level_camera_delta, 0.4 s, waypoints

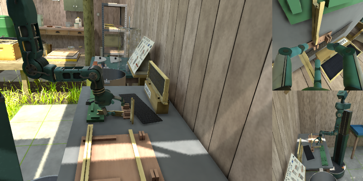R -84 481 918, 48 68 56, 29 -72 63, 61, tips 0 -39 153, 34 19 153, -33 19 153. Base. Camera 554, 2 38 92, 100 -5 0

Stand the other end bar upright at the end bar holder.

R481502513458470509499t500500500i500500500m500500500 B500500500
